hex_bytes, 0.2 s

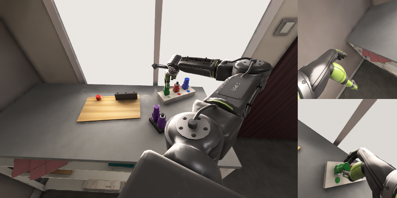R 121 450 659, 0 100 0, 6 0 100, 24, tips 15 27 124, 24 65 125, 5 66 125, -10 42 56, -22 42 51. L -548 336 73, 0 100 0, 89 0 -46, 96, tips 15 12 123, 21 -106 124, 4 -106 125, -13 -107 122, -28 -104 102. Base. Head -63 41. Camera 567, 0 66 75, 100 0 0

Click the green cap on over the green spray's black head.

8017F68037FB7FF7E5BCD7F371784080E87481A800881827800800800800800800800800800800800800000800800800800800800800800800800800800800800800800800800800800
